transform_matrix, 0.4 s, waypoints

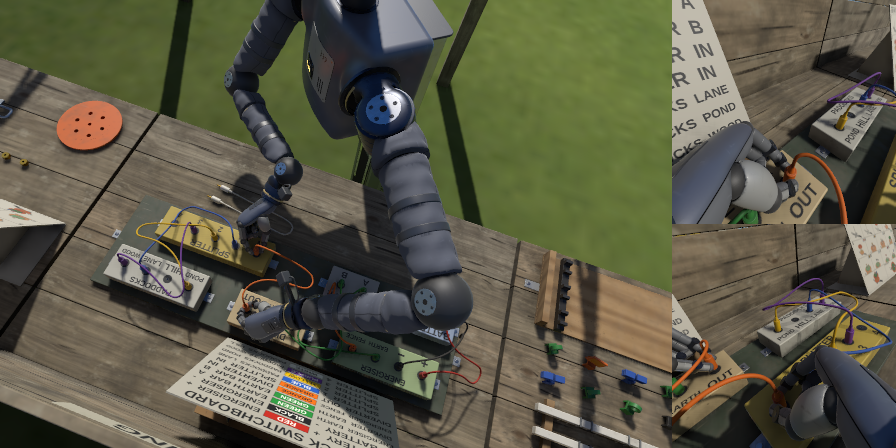R 352 214 79, 14 67 -73, 98 -19 1, 1, tips 16 35 124, 18 58 125, 7 45 63, -10 43 56, -22 42 51. L 415 358 79, 22 -61 -76, -94 -34 1, 1, tips 16 -36 124, 16 -59 126, 7 -45 63, -10 -43 56, -22 -42 51. Base. Camera 378 626 1081, -23 -37 -90, -93 36 9
right matrix: 0.130 0.982 0.137 0.352 0.715 -0.189 0.673 0.214 0.687 0.011 -0.727 0.079; gripper: 0.001; thumb: 0.016 0.035 0.124; index: 0.018 0.058 0.125; middle: 0.007 0.045 0.063; ring: -0.010 0.043 0.056; little: -0.022 0.042 0.051
left matrix: 0.265 -0.940 0.215 0.415 -0.711 -0.341 -0.615 0.358 0.651 0.009 -0.759 0.079; gripper: 0.001; thumb: 0.016 -0.036 0.124; index: 0.016 -0.059 0.126; middle: 0.007 -0.045 0.063; ring: -0.010 -0.043 0.056; little: -0.022 -0.042 0.051
base: 0.000 0.000 0.000

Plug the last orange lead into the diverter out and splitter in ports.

right matrix: 0.164 0.981 0.102 0.351 0.713 -0.190 0.675 0.214 0.682 -0.038 -0.731 0.062; gripper: 0.000; thumb: 0.021 0.070 0.106; index: 0.023 0.023 0.105; ring: -0.011 0.043 0.055; little: -0.021 0.041 0.051
left matrix: 0.295 -0.940 0.173 0.413 -0.704 -0.336 -0.626 0.357 0.647 0.063 -0.760 0.063; gripper: 0.000; thumb: 0.020 -0.074 0.104; index: 0.024 -0.022 0.105; little: -0.021 -0.041 0.051
